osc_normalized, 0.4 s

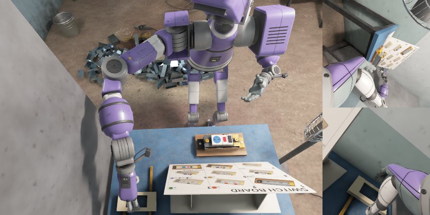R 670 -374 944, 7 -2 -100, 100 0 7, 82, tips 14 -2 124, 24 95 125, 6 95 125, -10 40 66. L 214 158 952, 34 -63 70, -69 34 64, 96, tips 15 12 123, 21 -106 124, 4 -106 125, -13 -107 122. Base. Camera 758 -184 1732, -51 -10 -86, -1 99 -12

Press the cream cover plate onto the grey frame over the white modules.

[0.112, -0.053, -0.125, 0.030, 0.071, 0.005, -0.71, 0.000, 0.000, 0.000, 0.000, 0.000, 0.000, 0.000, 0.000, 0.000, 0.000, 0.000, 0.000, 0.000, 0.000, 0.000, 0.000, 0.000, 0.000, -1.00, 0.000, 0.000, 0.000, 0.000, 0.000, 0.000, 0.000, 0.000, 0.000, 0.000, 0.000, 0.000, 0.000, 0.000, 0.000]
